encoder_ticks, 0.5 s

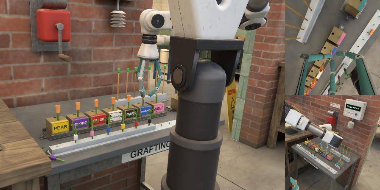R joints 59 46 -84 118 61 -85 -114, 476 -150 111, 3 0 -100, -99 -12 -3, 21, tips 0 -10 194, 18 10 199, -17 10 199. Torso joints 462. Camera -446 414 401, 83 -49 -27, -50 -86 5
2714,2569,1094,3392,2744,1081,746,21,0,-10,194,18,10,199,-17,10,199,462

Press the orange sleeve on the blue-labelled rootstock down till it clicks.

2714,2568,1082,3379,2757,1086,745,37,0,-32,203,18,11,199,-19,11,199,462
